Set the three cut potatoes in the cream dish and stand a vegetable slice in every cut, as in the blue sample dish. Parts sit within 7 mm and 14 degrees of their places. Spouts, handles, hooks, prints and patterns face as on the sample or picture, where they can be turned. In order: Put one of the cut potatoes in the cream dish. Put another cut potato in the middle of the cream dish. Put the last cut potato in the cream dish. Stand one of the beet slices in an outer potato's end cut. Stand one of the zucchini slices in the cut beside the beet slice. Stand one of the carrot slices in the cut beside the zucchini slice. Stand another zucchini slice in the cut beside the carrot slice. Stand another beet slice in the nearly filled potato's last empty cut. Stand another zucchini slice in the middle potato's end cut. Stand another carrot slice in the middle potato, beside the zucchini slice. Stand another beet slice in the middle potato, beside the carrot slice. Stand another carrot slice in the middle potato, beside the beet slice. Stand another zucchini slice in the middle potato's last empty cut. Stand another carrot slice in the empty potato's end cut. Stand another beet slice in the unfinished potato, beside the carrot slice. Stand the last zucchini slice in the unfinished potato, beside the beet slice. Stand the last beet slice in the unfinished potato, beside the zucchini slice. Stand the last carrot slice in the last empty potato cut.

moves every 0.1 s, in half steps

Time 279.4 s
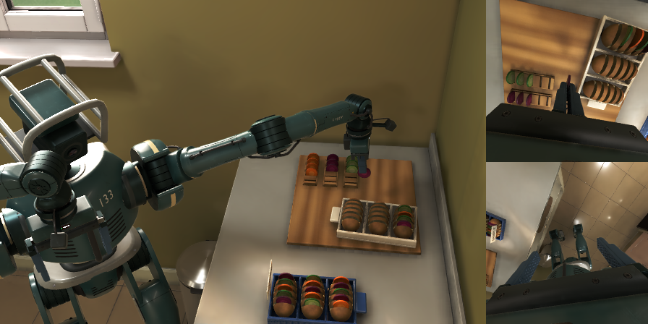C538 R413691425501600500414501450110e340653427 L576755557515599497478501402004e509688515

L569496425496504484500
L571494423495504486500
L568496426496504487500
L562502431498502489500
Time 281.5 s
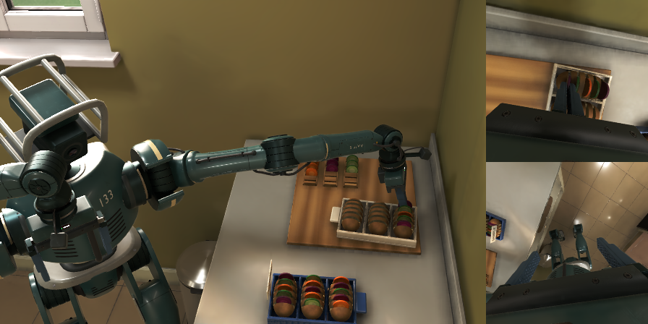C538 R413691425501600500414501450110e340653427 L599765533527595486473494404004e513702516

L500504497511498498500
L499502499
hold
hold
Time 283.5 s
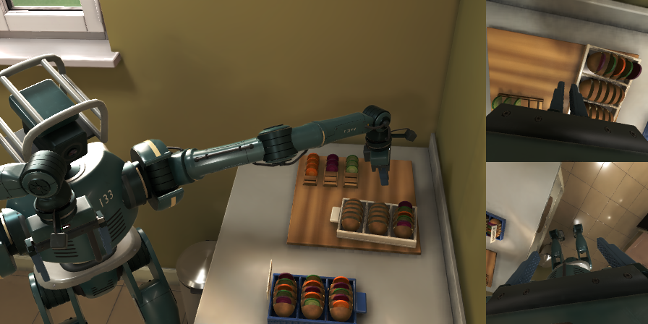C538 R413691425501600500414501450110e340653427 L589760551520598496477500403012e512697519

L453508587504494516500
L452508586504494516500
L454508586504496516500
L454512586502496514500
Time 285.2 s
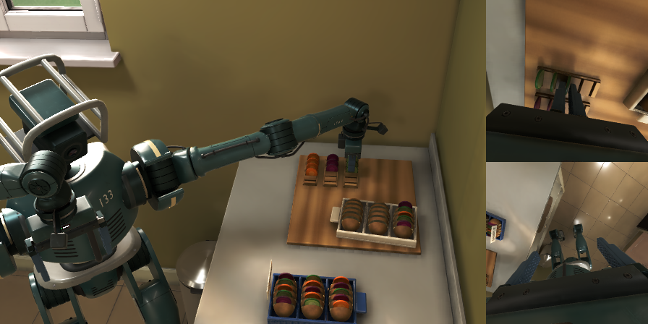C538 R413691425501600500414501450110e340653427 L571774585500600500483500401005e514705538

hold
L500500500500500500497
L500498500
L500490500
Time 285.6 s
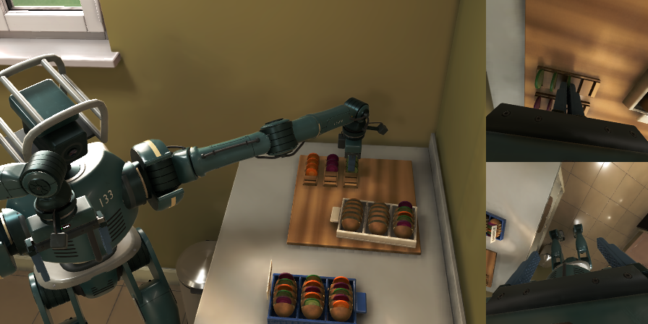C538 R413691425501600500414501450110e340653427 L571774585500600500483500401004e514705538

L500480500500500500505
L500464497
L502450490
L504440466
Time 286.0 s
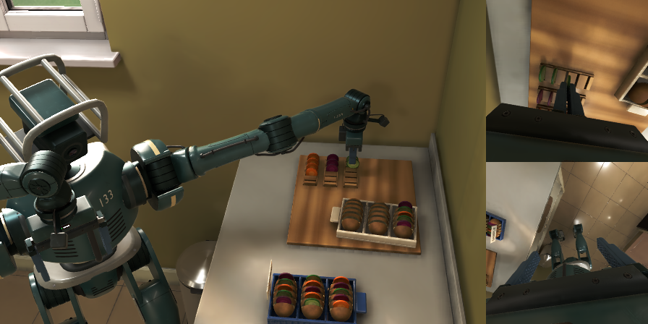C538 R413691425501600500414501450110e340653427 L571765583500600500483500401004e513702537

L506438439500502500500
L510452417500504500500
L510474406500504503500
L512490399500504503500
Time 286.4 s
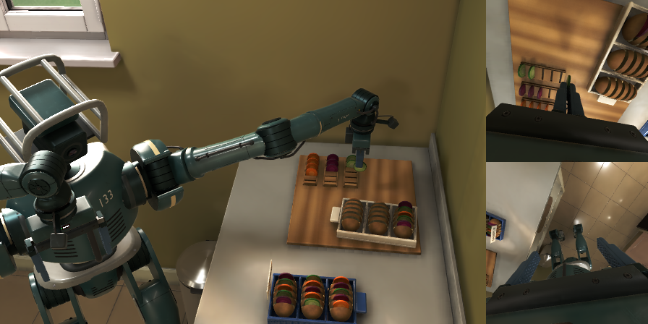C538 R413691425501600500414501450110e340653427 L573756564500600500480500402004e512695523

L512494396500504500500
L512494396499504499500
L512494399500504500500e485488446
L512494399499504501500e485494451
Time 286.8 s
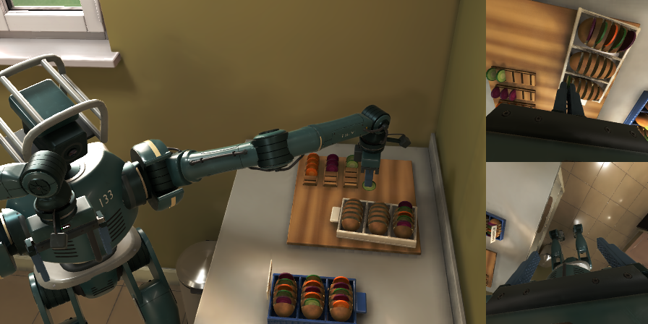C538 R413691425501600500414500450110e340653427 L576754541500600501477501403004e509693509

L512494399500504500500
L513500403500504500500
L510506414
L506518445
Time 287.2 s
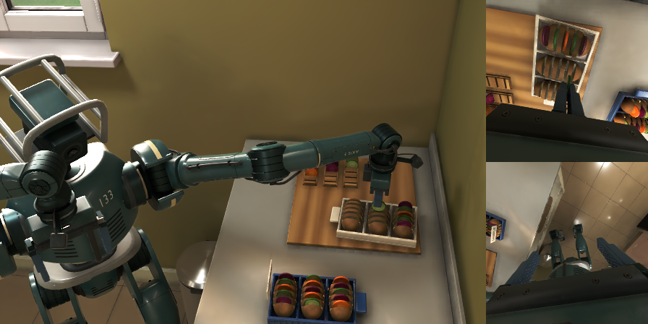C538 R413691425501600500414501450110e340653427 L578755521500600501475501403004e507694499

L504524475
L502518493
hold
L500500500
hold
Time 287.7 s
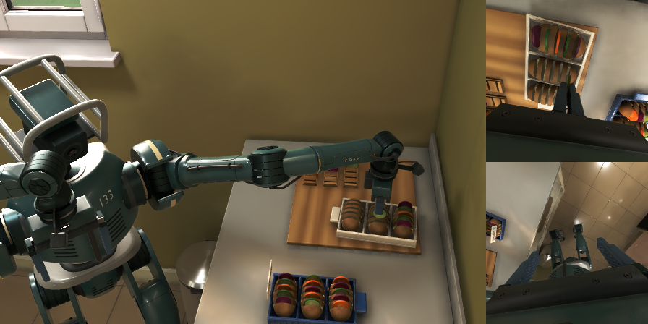C538 R413691425501600500414501450110e340653427 L578758519500600500475500403004e507696497

hold
L500508503
L500518503
L500526503
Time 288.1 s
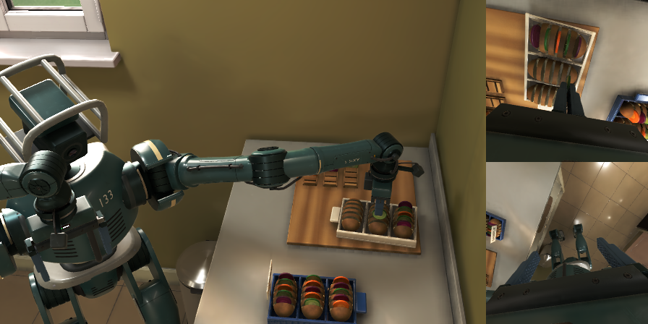C538 R413691425501600500414501450110e340653427 L578760520500600500475500403004e507697497

L501528501
L500526500
L500522500
hold
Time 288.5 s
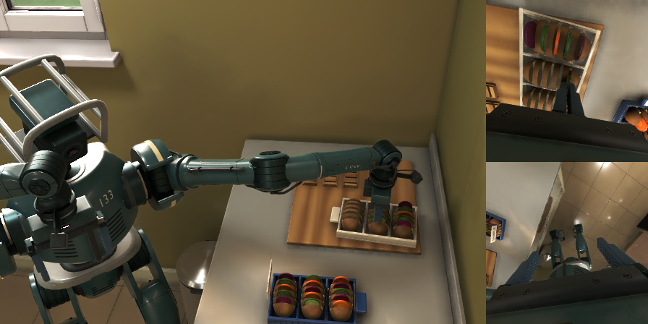C538 R413691425501600500414501450110e340653427 L578766520500600500475500403004e508700497

L500502500
hold
hold
L500500500500500500510
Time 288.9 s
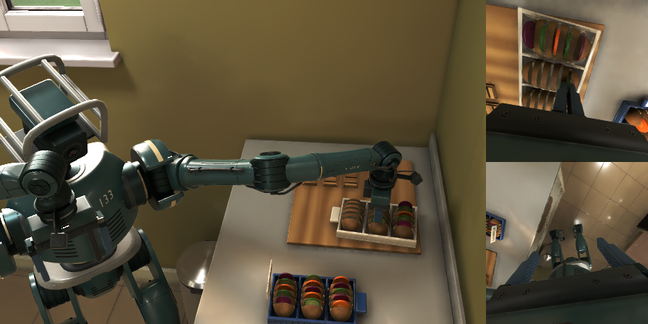C538 R413691425501600500414501450110e340653427 L578766520500600500475500403004e508700497

L500500500500500500508
hold
hold
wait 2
L500494500
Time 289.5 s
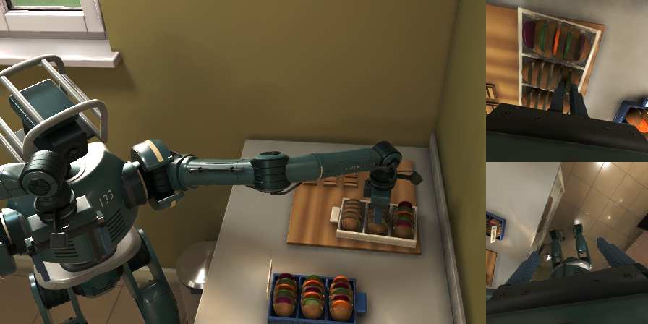C538 R413691425501600500414501450110e340653427 L578766520500600500475500403012e508700497

L500482500
L494472508
L482466528500498500500
L468472554
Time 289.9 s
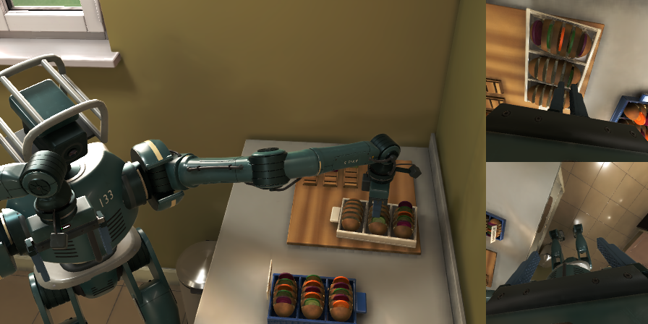C538 R413691425501600500414501450110e340653427 L577761521500600500475500403012e506696497

L453488576500498500500
L447500587500498500500
L446504589500498500500
L444506590500496500500
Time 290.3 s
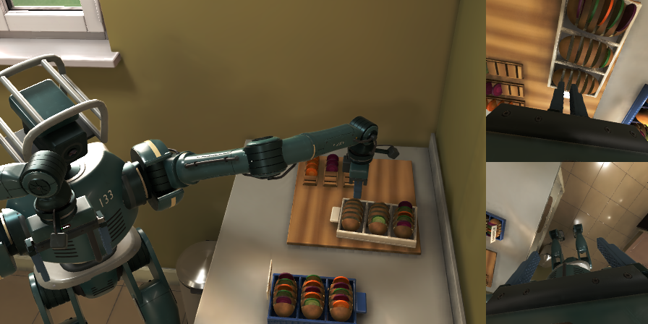C538 R413691425501600500414501450110e340653427 L566759541500600500477500403012e505689499

L444506590
L446506589501498501500
L445506587501496501500
L446508589
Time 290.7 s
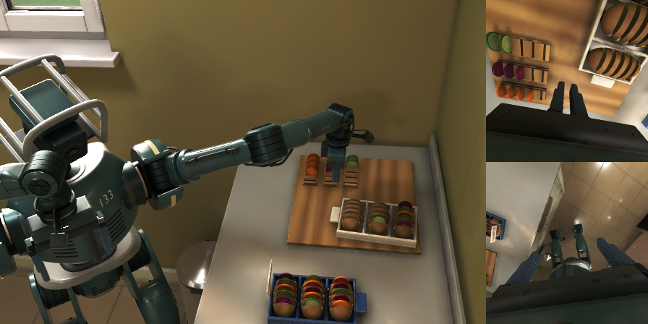C538 R413691425501600500414501450110e340653427 L554761561500600500480500402012e506686506

L446508589500498500500
L447514584500498500500
L450524579501498501500
L462534562501498501500
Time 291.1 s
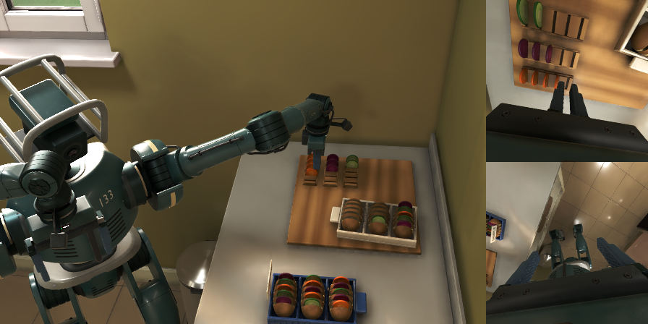C538 R413691425501600500414501450110e340653427 L542764580500600500481500402012e508685517

L479542533
L494540511
L500532500
L500520500
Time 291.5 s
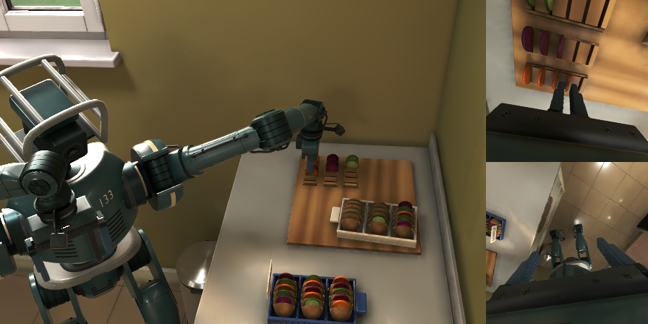C538 R413691425501600500414501450110e340653427 L540773584500600500482500402012e509688522

L500508500
hold
hold
hold
L500500500500500500497
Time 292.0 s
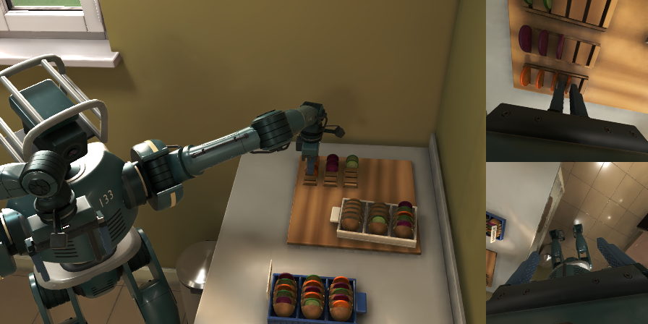C538 R413691425501600500414501450110e340653427 L540774584500600500482500402012e509688522

hold
L500500500500500500497
hold
L500500500
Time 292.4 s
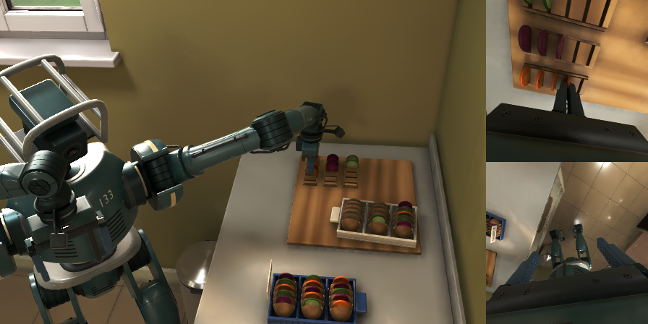C538 R413691425501600500414501450110e340653427 L540774584500600500482500402004e509688522

hold
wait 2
L500498500
L500492500
L500482500
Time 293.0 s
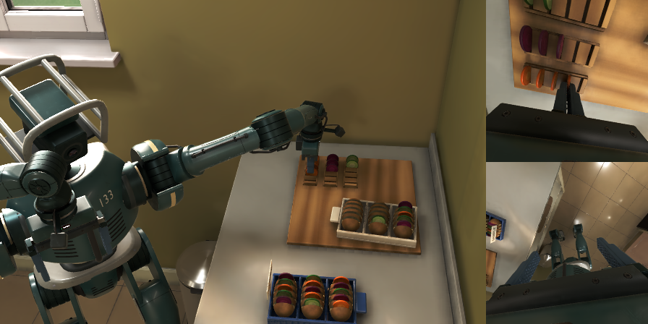C538 R413691425501600500414501450110e340653427 L540773584500600500482500402004e509688522

L501466499
L504454493
L516442477
L528438457
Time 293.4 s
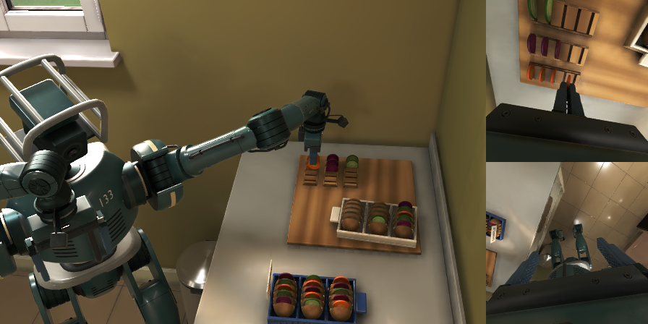C538 R413691425501600500414501450110e340653427 L542761580500600500482500402004e507685519

L540452438500502500500
L551472425500504500500
L555488418
L555494418500502500500
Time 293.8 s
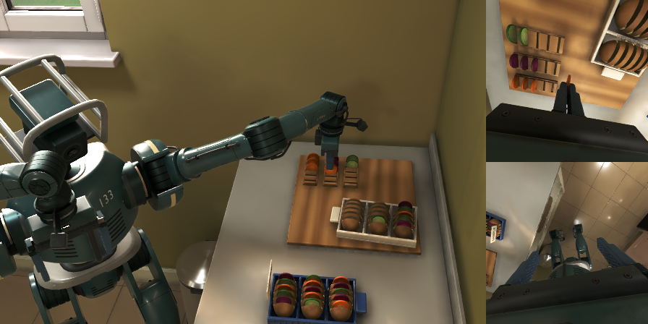C538 R413691425501600500414501450110e340653427 L553756564500600501480501402004e505684509

L555496418499502499500
L555496418499504499500
L555496418
L555496418500502500500
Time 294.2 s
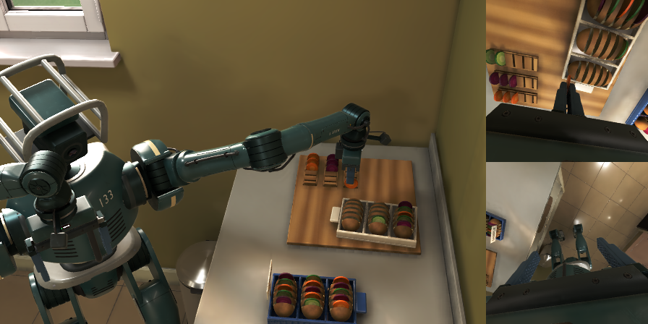C538 R413691425501600500414501450110e340653427 L565755545500600501478501403004e505687502

L555494418500502500500
L554496420499502499500
L549502424499502499500
L543508435
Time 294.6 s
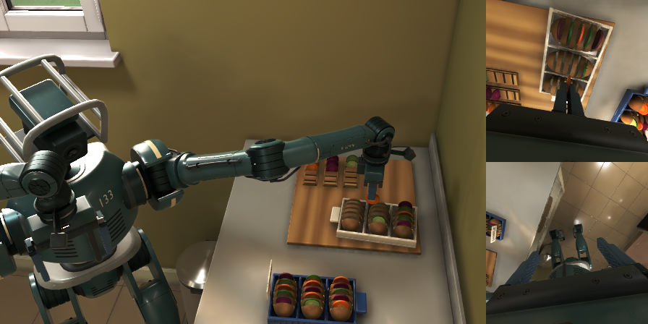C538 R413691425501600500414501450110e340653427 L576754528500600501476501403004e506693499

L530518459500502500500
L513524482
L504516496
L501506499499500499500
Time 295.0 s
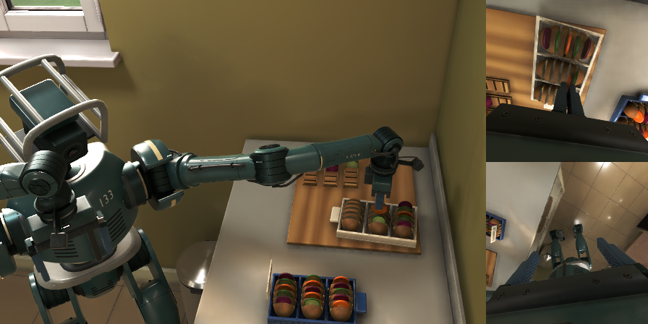C538 R413691425501600500414501450110e340653427 L579758524500600501476501403004e508697500

hold
hold
L500504503496500501500
L501510504491500503500
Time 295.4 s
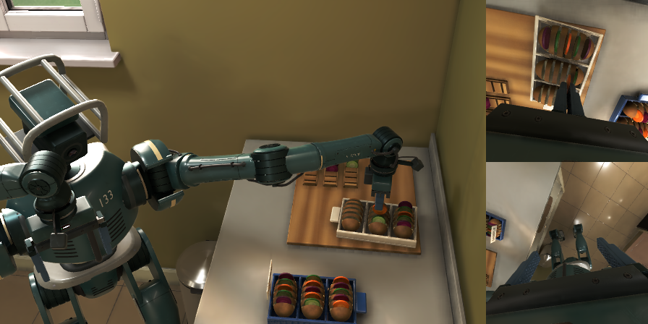C538 R413691425501600500414501450110e340653427 L579758524500600499476499403004e508697500

L501518504491500503500
L500522503491500503500
L501522501
L501520501
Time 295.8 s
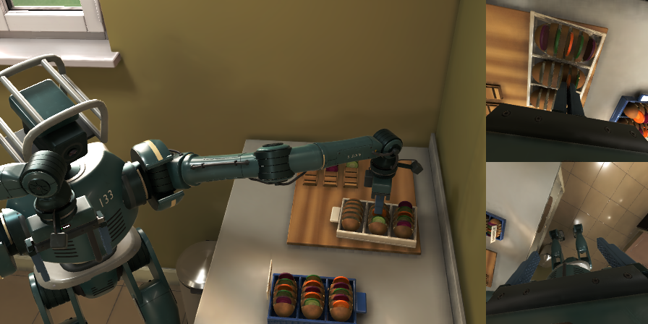C538 R413691425501600500414501450110e340653427 L579763525498600493476493403004e510699504

L500516500501500499500
L499512499504500499500
L500508497509500497500
L500504497511500498500
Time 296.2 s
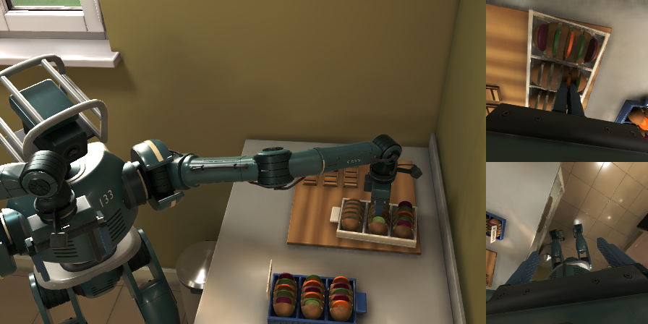C538 R413691425501600500414501450110e340653427 L579766524500600498476498403004e510700501

hold
L500500500503500500500
hold
hold
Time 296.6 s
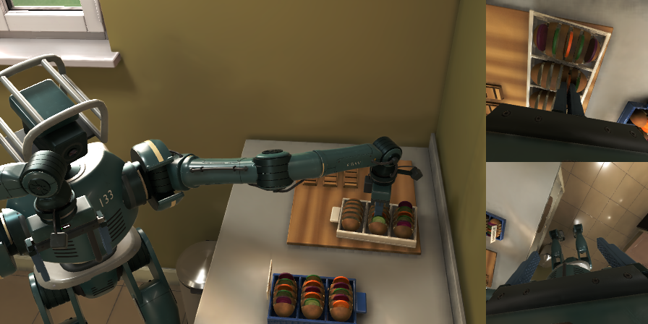C538 R413691425501600500414501450110e340653427 L579766524500600500476500403004e509701500

L500500500500500500510
L500500500500500500508
hold
hold
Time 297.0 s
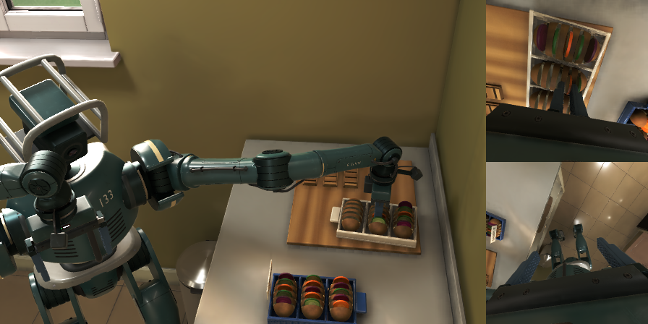C538 R413691425501600500414501450110e340653427 L579766524500600500476500403012e509701500

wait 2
L500498500
L500488500
L497478503
L492470518
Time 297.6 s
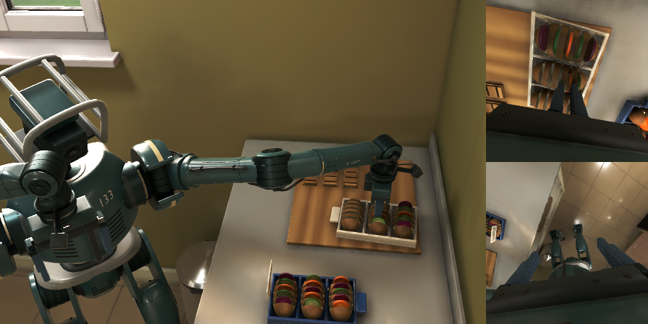C538 R413691425501600500414501450110e340653427 L579763524500600500476500403012e509700500

L486466538
L477480563500498500500
L469494581
L466502592500496500500
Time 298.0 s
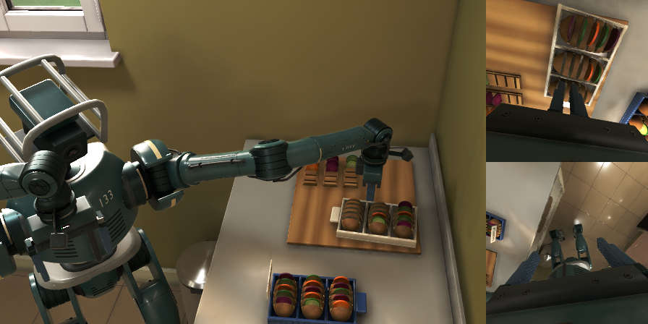C538 R413691425501600500414501450110e340653427 L574759537500600500476500403012e508695503

L466506592
L467508591500498500500
L467508591500496500500
L466506592
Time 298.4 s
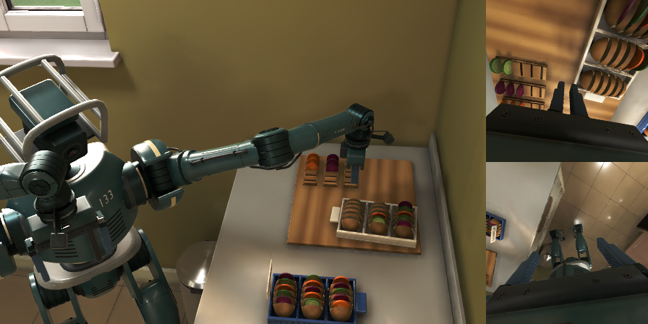C538 R413691425501600500414501450110e340653427 L567760558500600499479500402012e510692511

L464506591501496501500
L466508589
L467512588500498500500
L469524581500498500500
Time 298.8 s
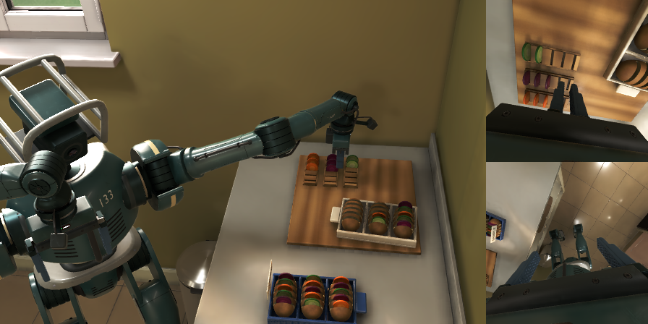C538 R413691425501600500414501450110e340653427 L560762578500600499481499402012e511693523

L474534568
L486538541503498500500
L497538514
L500532503
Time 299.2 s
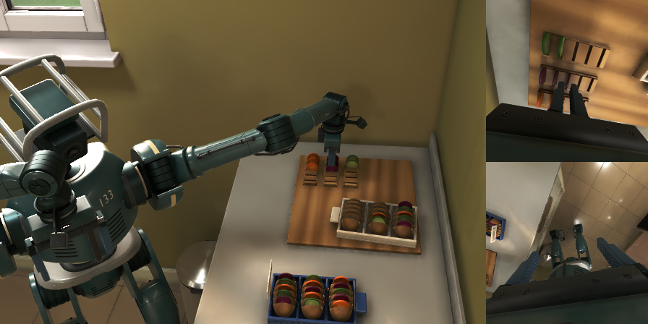C538 R413691425501600500414501450110e340653427 L556771588500600500482500402012e512697530

L500524500
L500514500
hold
hold
hold
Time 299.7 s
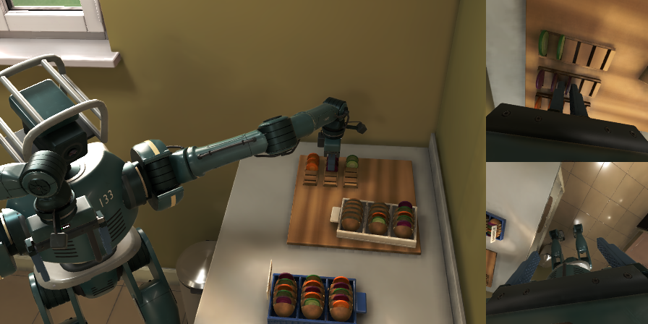C538 R413691425501600500414501450110e340653427 L556774588500600501483501402012e513698530

L500500497500500500497
hold
L500500500500500500497
L500500500
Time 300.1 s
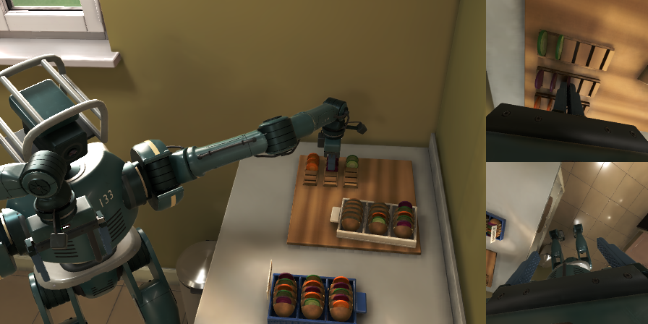C538 R413691425501600500414501450110e340653427 L556774587500600501483501402004e513698530

hold
L500498500
L500490500
L500480500
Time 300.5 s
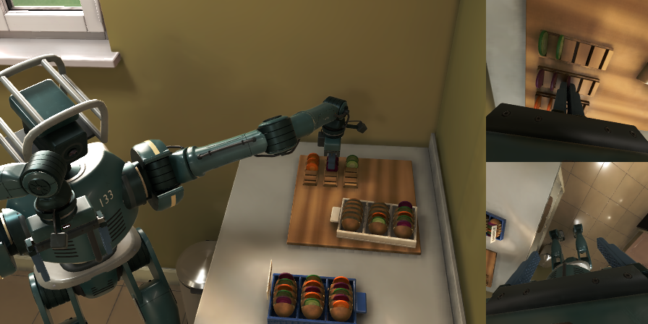C538 R413691425501600500414501450110e340653427 L556773587500600501483500402004e513697530

L500466497
L503452492
L514440471500502500500
L522436447
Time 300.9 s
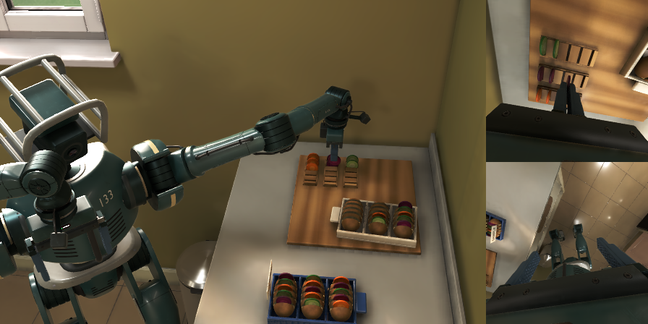C538 R413691425501600500414501450110e340653427 L558761583500600500482500402004e511693527

L531452425500502500500
L537474414500504500500
L540488408
L539494407500504500500
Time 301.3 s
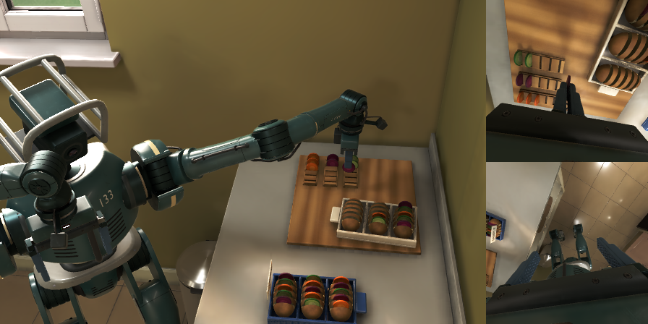C538 R413691425501600500414500450110e340653427 L566755564500600501480501402004e510691516

L539496407
L542494407497504500500
L542494407
L540496408500502500500
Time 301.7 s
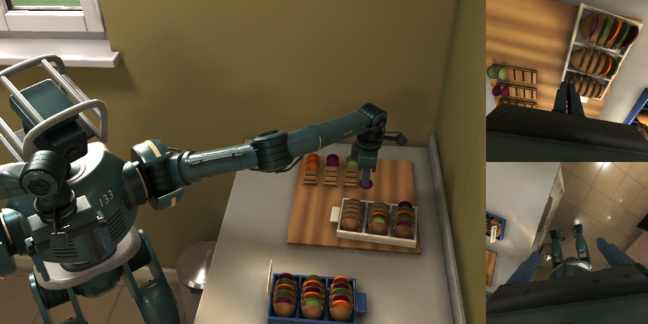C538 R413691425501600500414501450110e340653427 L574754545500600500477500403004e509693508

L536500412500504500500
L531506422
L522518450
L512524478
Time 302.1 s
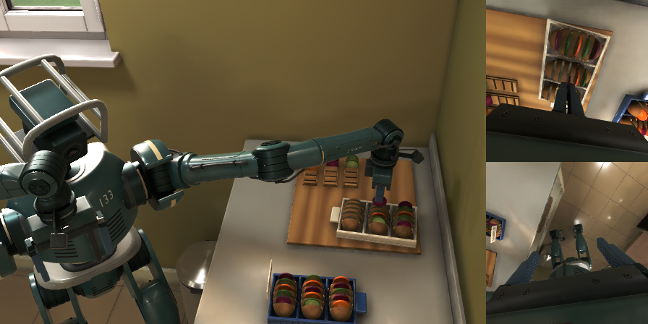C538 R413691425501600500414501450110e340653427 L580756528499600500475500403004e509697504

L504516496
L500506500
hold
hold
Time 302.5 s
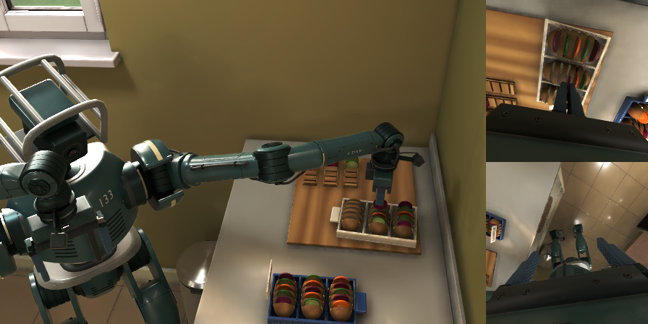C538 R413691425501600500414501450110e340653427 L580758528500600500476500403004e510699504

L501508501
L501518501
L501526501
L500528500
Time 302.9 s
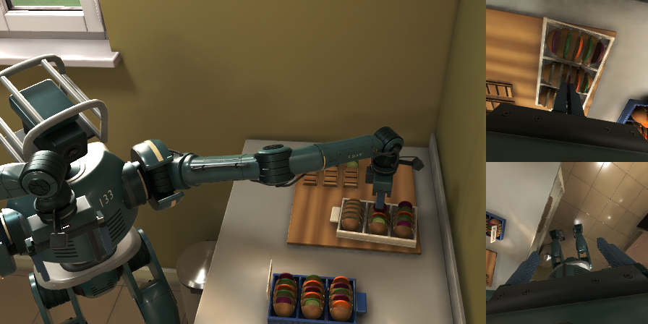C538 R413691425501600500414501450110e340653427 L581762528500600500476500403004e510700504

L500526500
L500520500
hold
L500504500
